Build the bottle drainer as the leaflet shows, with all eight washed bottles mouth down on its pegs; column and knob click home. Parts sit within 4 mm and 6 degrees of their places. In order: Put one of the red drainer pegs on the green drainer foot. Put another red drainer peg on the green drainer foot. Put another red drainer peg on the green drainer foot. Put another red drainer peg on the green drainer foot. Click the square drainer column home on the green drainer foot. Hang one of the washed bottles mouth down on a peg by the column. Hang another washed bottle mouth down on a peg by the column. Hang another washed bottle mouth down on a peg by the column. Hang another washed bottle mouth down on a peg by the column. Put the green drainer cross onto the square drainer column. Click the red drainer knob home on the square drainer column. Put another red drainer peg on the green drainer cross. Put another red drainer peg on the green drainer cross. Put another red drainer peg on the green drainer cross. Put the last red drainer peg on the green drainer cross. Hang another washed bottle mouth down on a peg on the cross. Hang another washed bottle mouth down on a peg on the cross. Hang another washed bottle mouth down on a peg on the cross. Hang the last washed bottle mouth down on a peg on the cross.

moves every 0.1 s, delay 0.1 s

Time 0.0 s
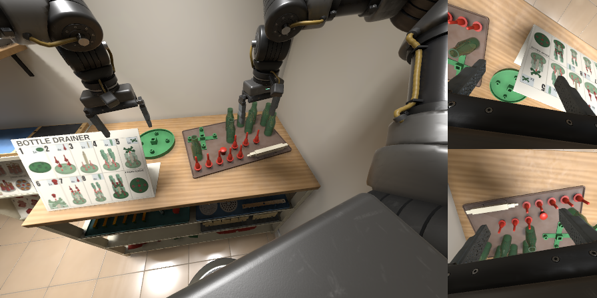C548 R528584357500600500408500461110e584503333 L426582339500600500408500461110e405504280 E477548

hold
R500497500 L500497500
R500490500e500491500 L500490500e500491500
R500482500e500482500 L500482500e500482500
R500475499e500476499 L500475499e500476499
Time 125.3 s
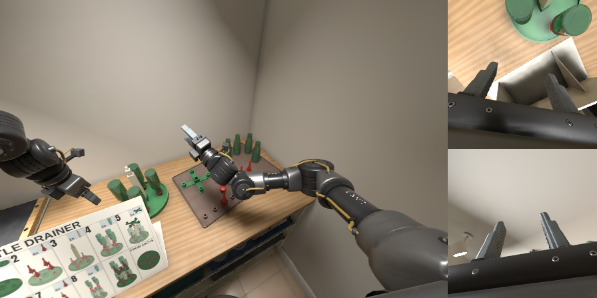C540 R462586371432475568496595531056e572599327 L379620318497599515595508469076e350533258 E491540

L454502467506500502500
L454506467506500502500e479528439
L456509468506500502500e484532440
L461512472506500501500e489538445
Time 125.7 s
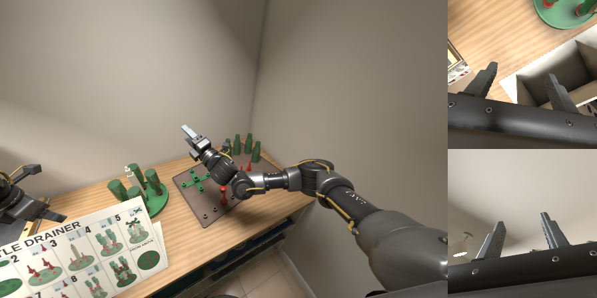C540 R462586371432475568496595531056e572599327 L360622304494597524594513470076e341545233 E491540

L468513477505500501500
L477511484503499501500
L487507491502499501500
L495504496501500501500
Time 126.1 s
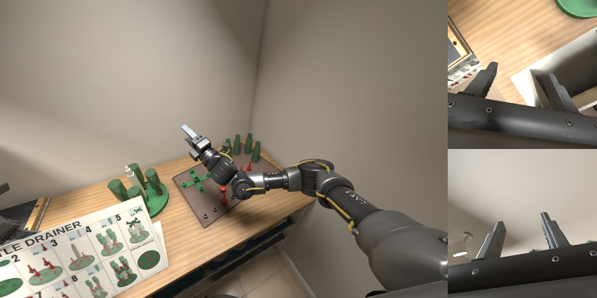C540 R462586371432475568496595531056e572599327 L350627297494595530594515471076e340556219 E491540

hold
L500500500
hold
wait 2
R500493500 L497497499
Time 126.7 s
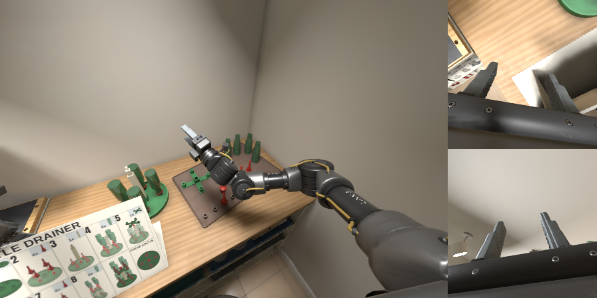C540 R462586371432475568496595531056e572599327 L349627297493595530594516471076e340556218 E491540

R500485500 L491493499500500501500
R500473500 L481489497500499502500
R501467499 L471487495499499503500
R501469500 L460487493499499503500
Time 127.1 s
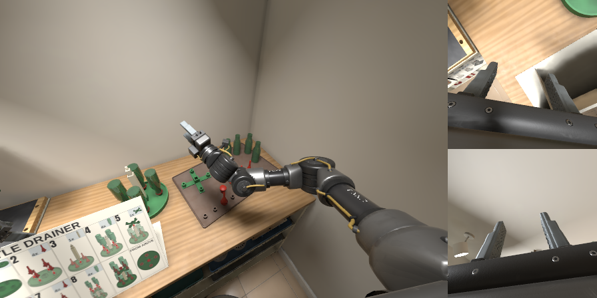C540 R462578371432475568496595531056e573594329 L344624296491595530594518471076e340557216 E491540

R500479500e502484506 L453489492498499504500
R500490500 L448493492498498504500
R500497500 L446497492498498505500
L446504492499498505500
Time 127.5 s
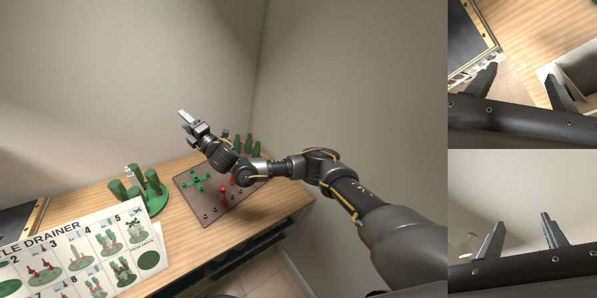C540 R462571371432475569496595531056e573590331 L324620293487595527594521472076e340558215 E491540

L448509492499499505500
L455512492499499504500
L463513494499499504500
L475511496499499503500
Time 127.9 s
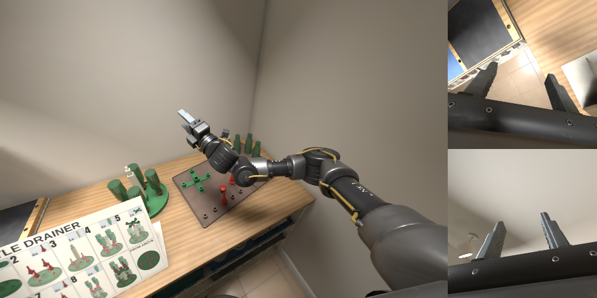C540 R462571371432475568496595531056e573590331 L304624289481595525593525473076e340557217 E491540

L486508498499499503500
L494504499
L498501500500500501500
hold
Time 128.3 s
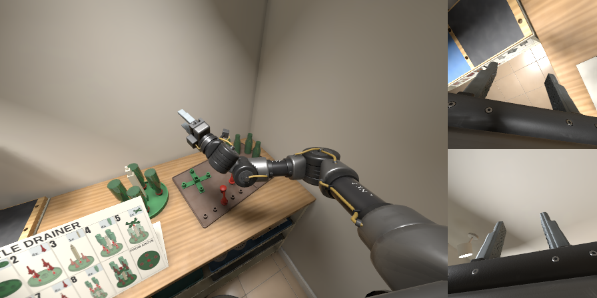C540 R462571371432475568496595531056e573590331 L299627288479595524593528474076e340557218 E491540

hold
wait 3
L501500501
hold
hold
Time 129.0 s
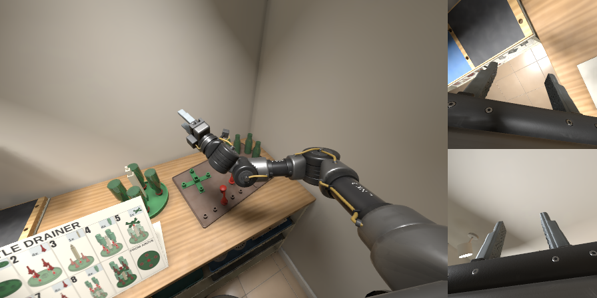C540 R462571371432475568496595531056e573590331 L299627289478595524593528474076e340557218 E491540

L500500500
hold
B500500503
B500500514
B500500531
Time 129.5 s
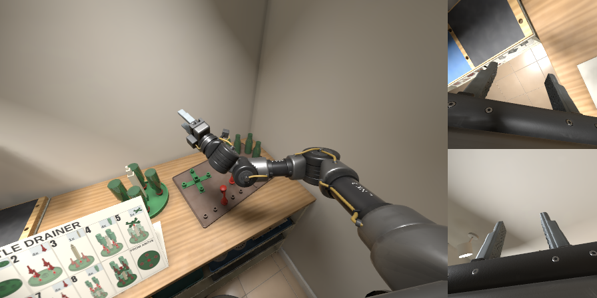C541 R462571371432475569496595531056e573590331 L299627289478595524592528474076e339557218 E491540

R498499498 L499500497 B500500547
L498501496 B500500559
R497499498 L498501496 B500500568
L499500498 B500500573
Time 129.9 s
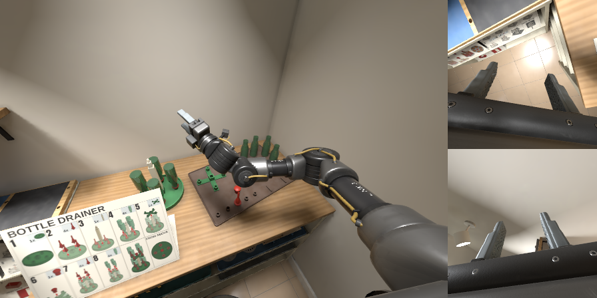C540 R461571371431475568496595531056e573590331 L299627288479595524593528474076e340557217 E491540

R500500500500499500500 B500500573
B500500569
R501500500500500500500 B500500562
R501500500 B500500550
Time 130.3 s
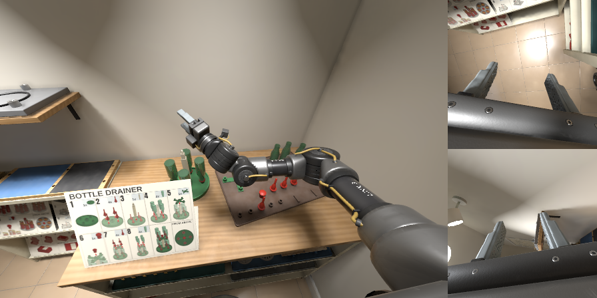C540 R461571371431475568495595531056e573590331 L298627288479595524593528474076e340557217 E491540

B500500536
R503500501 L501499502 B500500520
R504500501 L502499503
R504500501 L503499503
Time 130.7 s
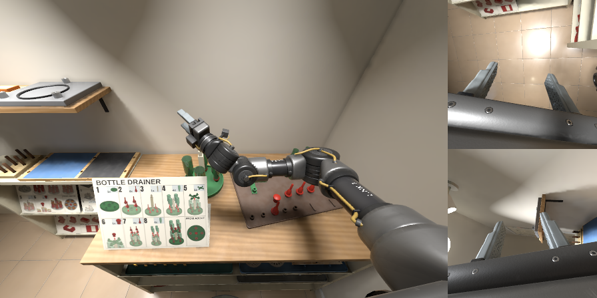C540 R462571371431475568496595531056e573590331 L298627289479595524593528474076e340557218 E491540

hold
hold
hold
R504500500499500498494 L504498501500499499500
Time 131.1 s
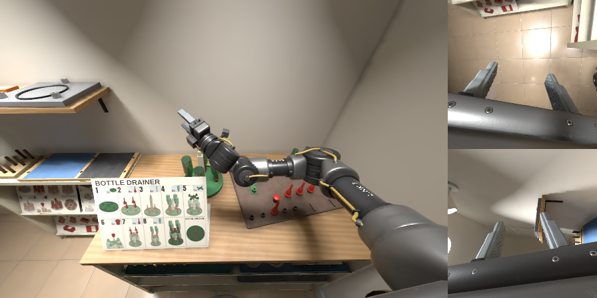C540 R462571371431475568496595531056e573590331 L299627289479595524593528474076e340557218 E491540

R511501502499500496500 L512494505501499498500
R522503504498499492500 L524487511502498496500
R530507506496498488500 L534482514502497494500
R538510507495498485500 L543476518502496493500
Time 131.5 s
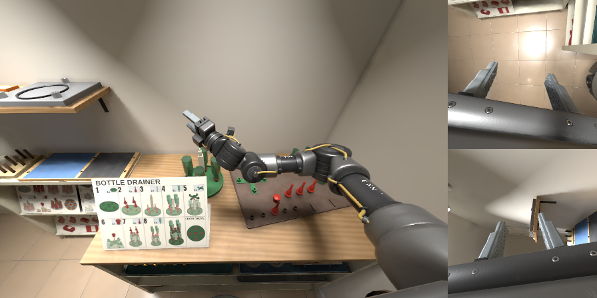C540 R469572372428485568506596528050e584584331 L307623292483595526595523477076e340556218 E491540

R542515507494498483500e550458494 L548474520503495492500
R544520507493498481500e549456490 L550472521503495491500
R544523507493498480500e544459487 L550472522503495490500
R542527507494498480500e535465487 L549471522503495490500e502480513
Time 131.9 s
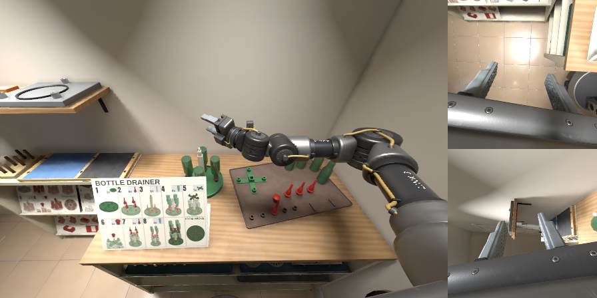C540 R486580375426509566529594520050e604568327 L327612301492595529598513485076e340552223 E491540

R540529507494498481500 L549471521503495490500e502479512
R538532507493498481500 L548469521503495490500e503479514
R538533506493498481500 L549471521503495490500e503482515
R536536505493498481500 L549471522503495490500e504481516
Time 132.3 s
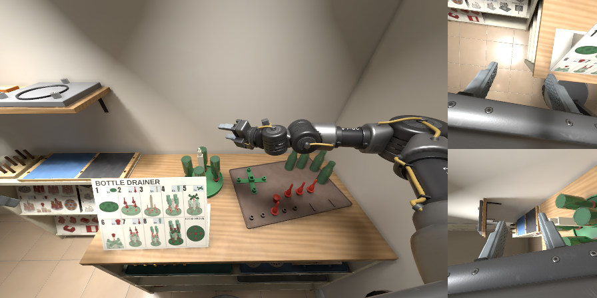C540 R505595378431537562555582513050e614558322 L349598311503594533600499494076e341544228 E491540

R534538505493498481500 L550471522503495490500e505479516
R532541504494498480500 L550470522503495490500e507475516
R531541504494498480500 L550470522503495490500e508475516
R529543504494498481500 L550471522503495490500e509477517
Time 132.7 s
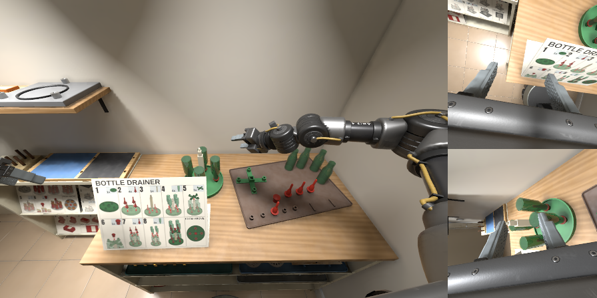C540 R517609380441557557573567508050e616554321 L367588319512592537599487500076e344534235 E491540

R526544503493498481500 L550472522503495490500
R524546502493498480500 L551474523503495490500
R522545502494498481500 L551476523504495490500
R520547502494499481500 L552481523504495490500
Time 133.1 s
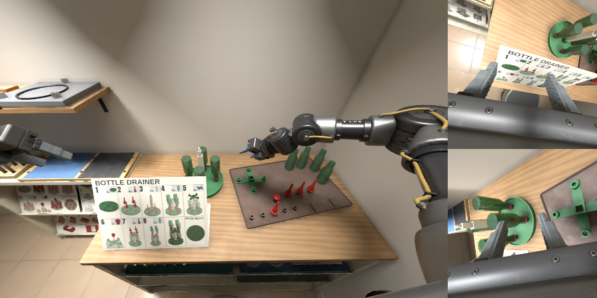C540 R527628381457576549589546506050e611554324 L388577328520588543596474507076e348526244 E491540

R518547501494499481500e471503516 L552486523503495490500
R516547501494498481500 L547494521503496491500
R515548501494498481500 L539500518503496492500
R512547500494499482500 L527504513502497494500
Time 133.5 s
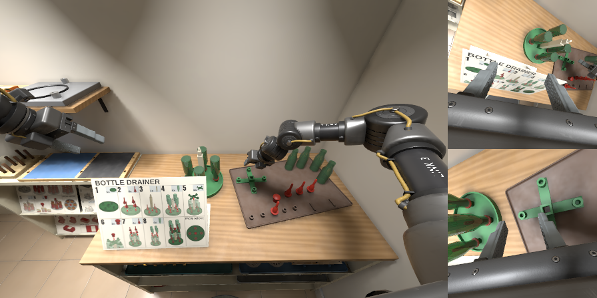C540 R534650381481590540598518505050e599557330 L409574337528583548591462513076e352523253 E491540

R510546500495499483500 L516505508
R508540502496499486500 L507504503501500498500
R506532503497499490500 L502501500
R503522503498499494500
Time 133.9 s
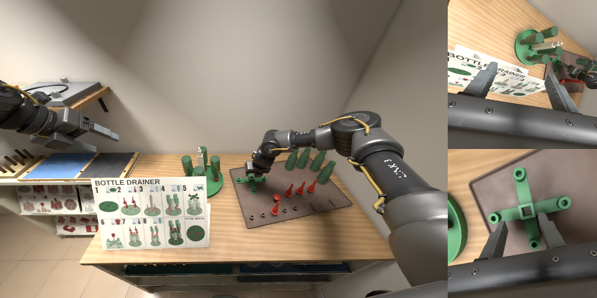C540 R538664382496594535600502506050e586564334 L412575338530582549590459513076e353523256 E491540

R501513502
hold
hold
hold
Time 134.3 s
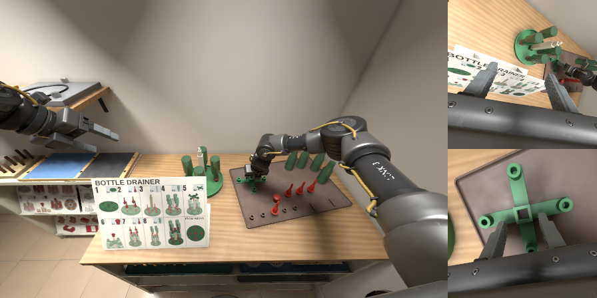C540 R538668383498594534600500507050e583567334 L412575338530582549590459513076e353524256 E491540

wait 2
R500500500
hold
R499501500 L500500499
hold
R499500500
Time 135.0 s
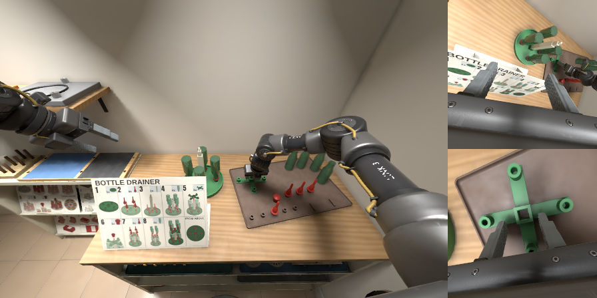C540 R537668383498594534600500507050e583567334 L411575338530582549590459513076e352524255 E491540

hold
hold
R501503502
R502507503
R502514506e495507500
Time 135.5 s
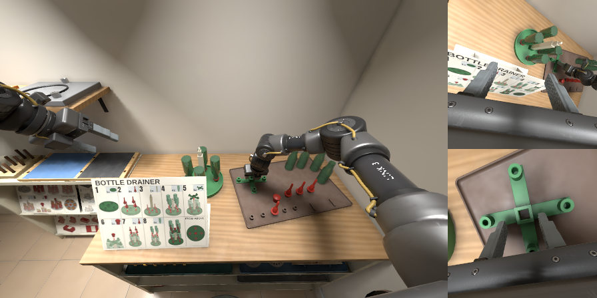C540 R538669384498594534600500507050e582568334 L411575338530582549590459513076e352524256 E491540

R502518507e492511500
R501517507e492511500
R501512505
hold
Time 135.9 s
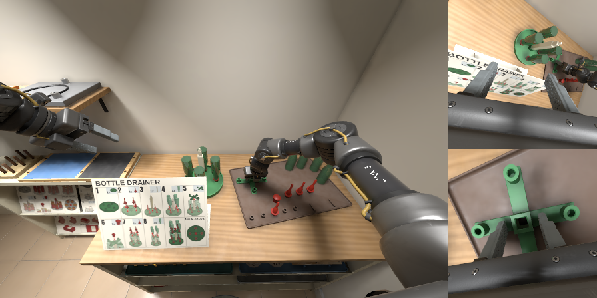C540 R538676386498594534600500507050e579572334 L411575338530582549590459513076e352524255 E491540

R500501500
R500500500
R500500500500500500460
R500500500500500500460
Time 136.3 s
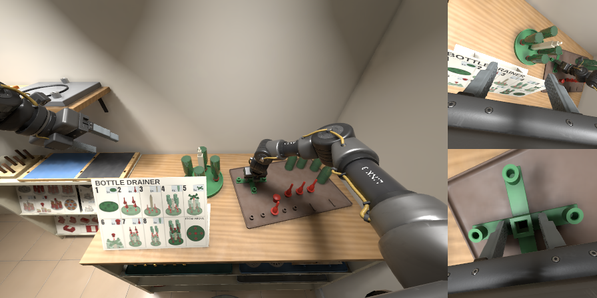C540 R538676387498594534600500507050e579573335 L411575338530582549590459513076e352524256 E491540

R500500500500500500460
R500500500500500500469
hold
hold
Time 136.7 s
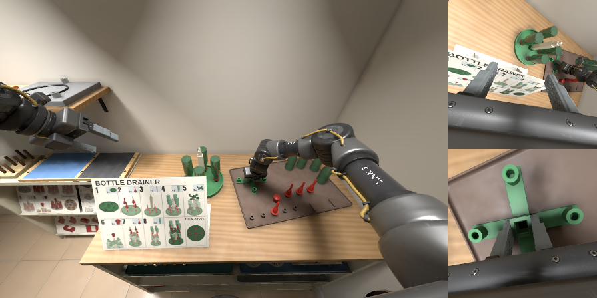C540 R538676387498594534600500507028e579573334 L411575338530582549590459513076e352524256 E491540

R501497500
R501492500
R500482500
R498470499
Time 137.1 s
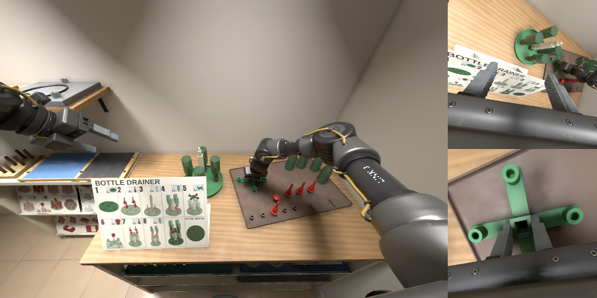C540 R538672386498594534600500507028e580570334 L411575338530582549590459513076e352524255 E491540

R496459499500501500500
R493449499
R490444498500501500500
R486444497e496461500
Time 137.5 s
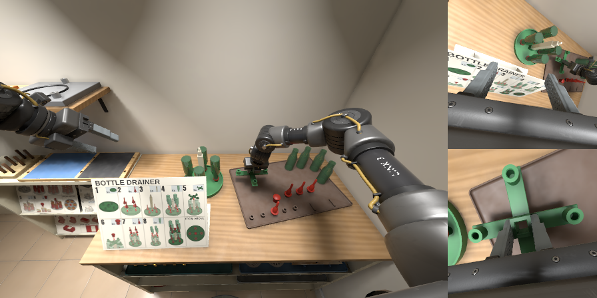C540 R536654386498594534600500506028e583558335 L411575338530582549590459513076e352524255 E491540

R481445497500501500500
R475445496
R470447495
R465451494
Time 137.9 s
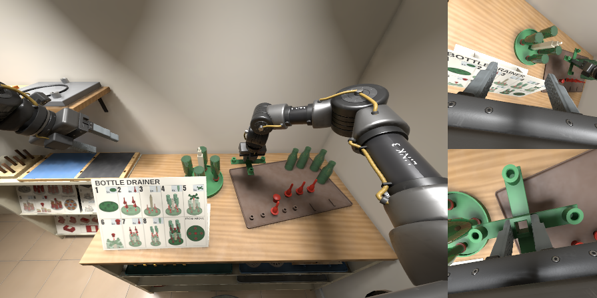C540 R526632385498594535600501505028e578543334 L411575338530582549590459513076e352524255 E491540

R461455494500501500500
R457460493500502500500
R453466492
R449471491e449477493
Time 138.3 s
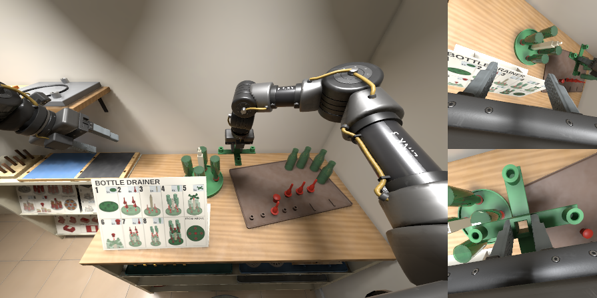C540 R509615382499594535600500503028e563533333 L411575338530582549590459513076e352524256 E491540

R446478491500501500500e445477489
R445485492e443486488
R449494494
R458502498
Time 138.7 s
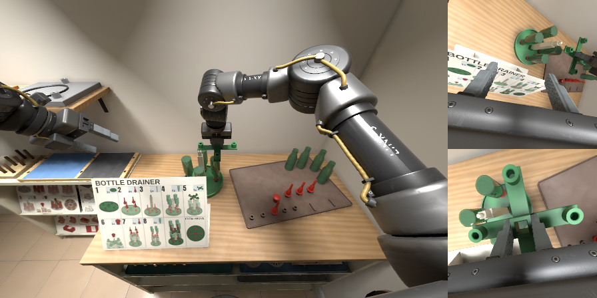C540 R487608379499594534600500502028e541528329 L411575338530582549590459513076e353524256 E491540

R470507501
R483508504
R492505503
hold
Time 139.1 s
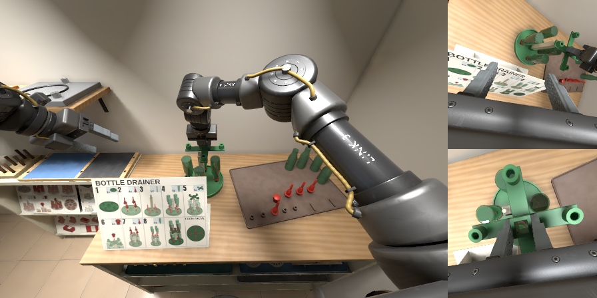C540 R478611379499594534600500502028e531532327 L411575338530582549590459513076e353524255 E491540

R500500500
hold
hold
R498500502
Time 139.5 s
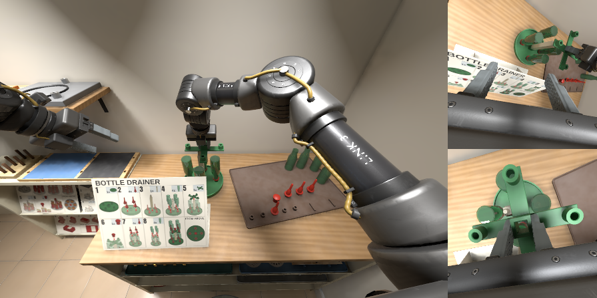C540 R478611380499594535600500502028e531532327 L411575338530582549590459513076e353524256 E491540

R495500504
R490501508500501500500
R486503512500501499500
R485504512
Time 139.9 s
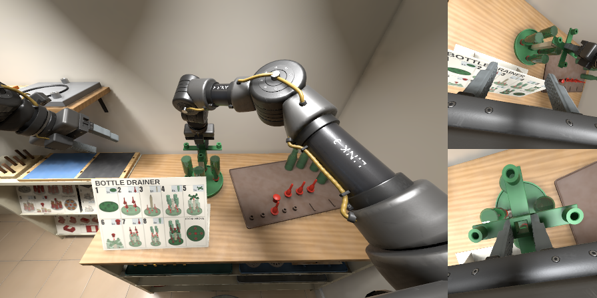C540 R474612383500594534600500501028e524535325 L411575338530582549590459513076e352524256 E491540

R487504510 L499500500
R493506507
R498509503
R501510501
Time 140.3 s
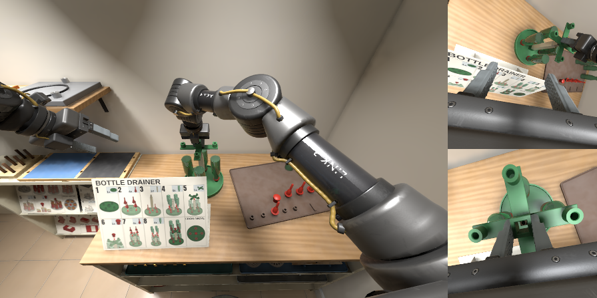C540 R471615386500594534600499501028e517540323 L411575338530582549590459513076e353524255 E491540

R501510500
R501510500
R500508499
R500505500
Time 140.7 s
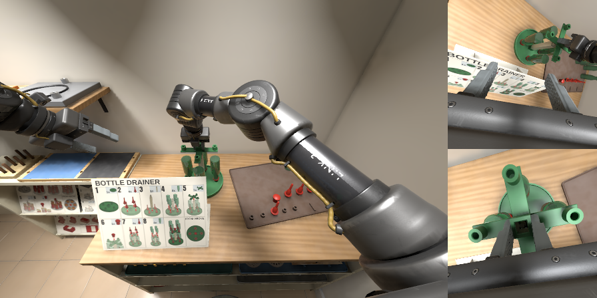C540 R471619386500594534600500501028e517542323 L411575338530582549590459513076e353524255 E491540

R500503500
hold
hold
hold
R500503500
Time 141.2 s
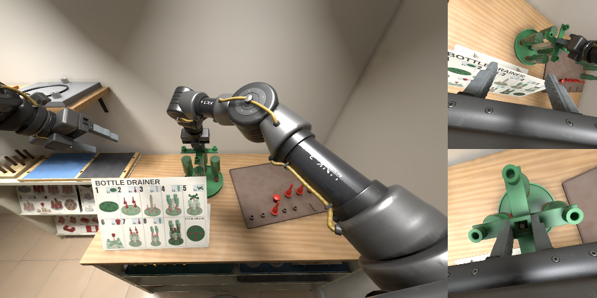C540 R471620386500594534600500501028e517542323 L411575338530582549590459513076e352524255 E491540

R500507500
R501512500
R501514500
R501511500
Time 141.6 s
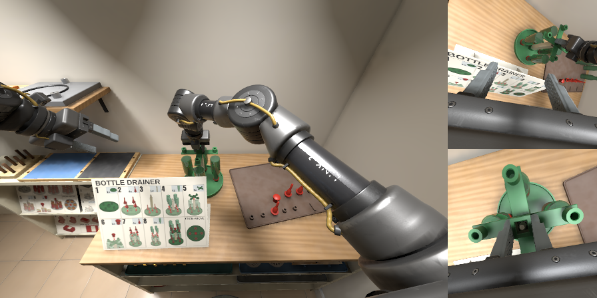C540 R471624386500594534600500501028e517545324 L411575338530582549590459513076e353524255 E491540

R500507500500500500522
hold
hold
hold
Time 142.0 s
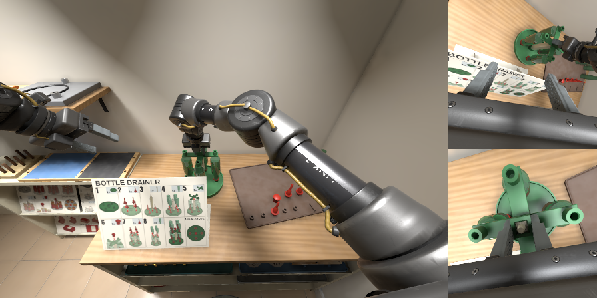C540 R471626386500594534600500501039e517547324 L411575338530582549590459513076e353524256 E491540

hold
hold
R500499499
R500495498
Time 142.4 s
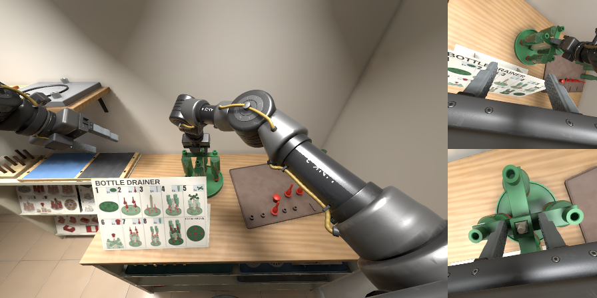C540 R471626386500594534600500501050e517546324 L411575338530582549590459513076e353524255 E491540

R501489496
R504480492499501501500
R509473489498503501506
R520472487497506502500
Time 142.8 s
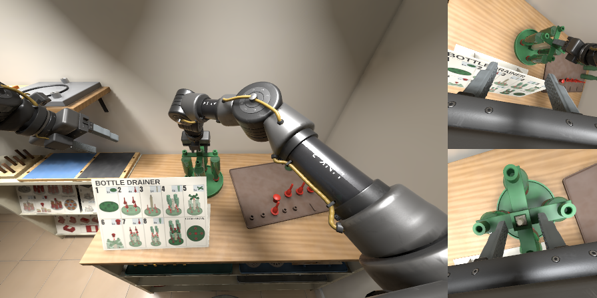C540 R472619383500594533600500499052e521540325 L411575338530582549590459513076e353524255 E491540

R531478485495509502500
R543492486493512503500e547481512
R552506486492514504500e554486513
R556518486491515505500
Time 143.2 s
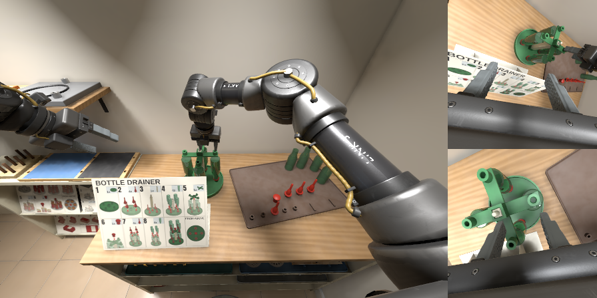C540 R488614377500597526599504484056e539532330 L411575338530582549590459513076e353524256 E491540

R554524485491515505500
R553529485491515505500
R551531486491515504500
R550532486491516504500
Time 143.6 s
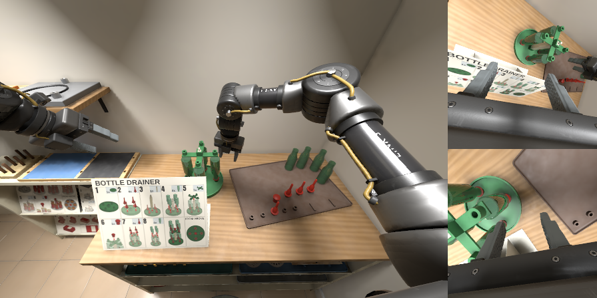C540 R512627371497599513591508460056e563538335 L411575338530582549590459513076e352524255 E491540

R550532486491515504500
R549531486492515505500
R549532486492515505500
R549532487491515505500e547522491
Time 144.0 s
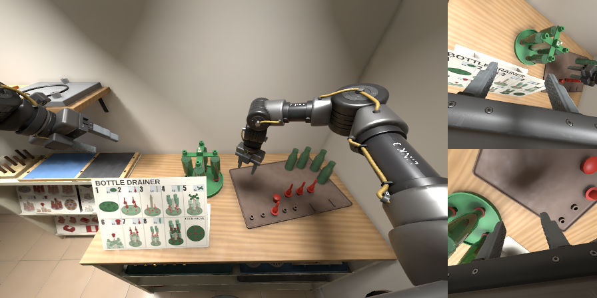C540 R530638366493600504581508442056e584548334 L411575338530582549590459513076e352524255 E491540

R549532487491515504500e545521489
R548531487492515504500e544521487
R547530486492515504500e542525485
R548531486492515505500
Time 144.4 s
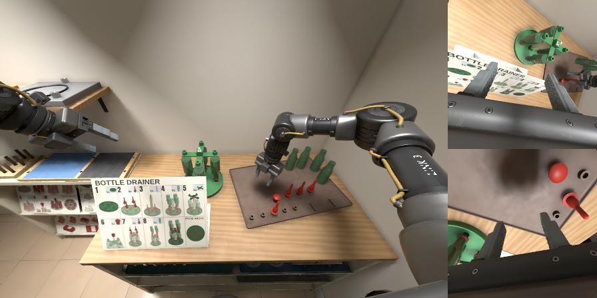C540 R550652360486599494566505425056e602558329 L411575338530582549590459513076e353524255 E491540

R546530487492514505500
R537528490494511503500
R525524492496508502500
R512518494498505501500
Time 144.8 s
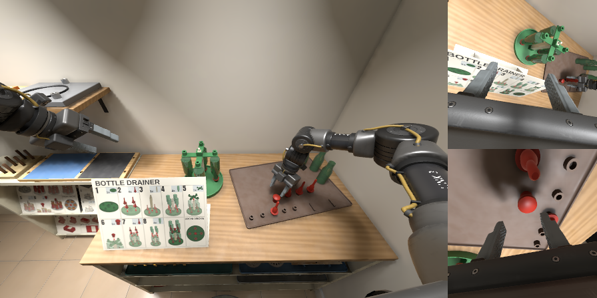C540 R565663356480597488553501415056e612566322 L411575338530582549590459513076e352524255 E491540

R504512497
R500506499
hold
hold
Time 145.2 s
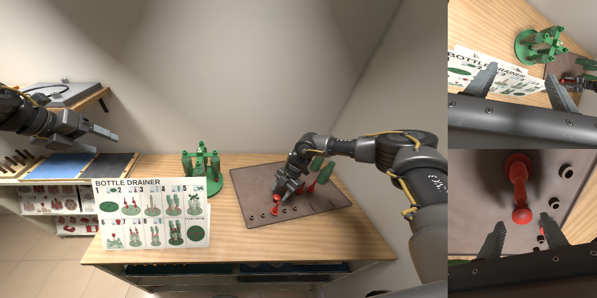C540 R566667355479597488551500414056e614569322 L411575338530582549590459513076e353524256 E491540

hold
R499503500
R498507499
R497513498
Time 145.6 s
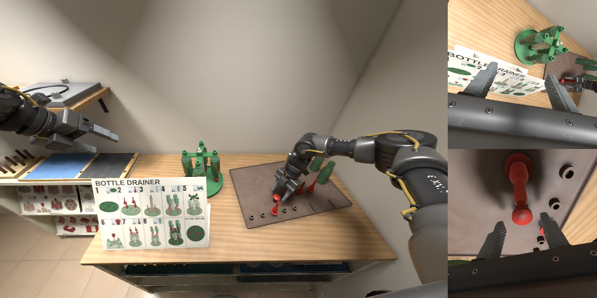C540 R566668355479597488551500414056e613569322 L411575338530582549590459513076e352524256 E491540

R497516498
R497515498499500500500
R498510499
hold
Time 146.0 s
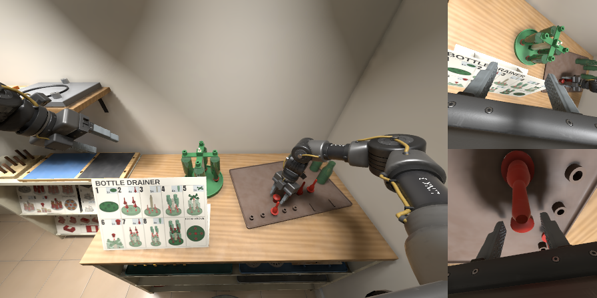C540 R564674354479597487552499414056e611573322 L411575338530582549590459513076e352524255 E491540

hold
hold
R500500500500500500460
R500500500500500500460
R500500500500500500460
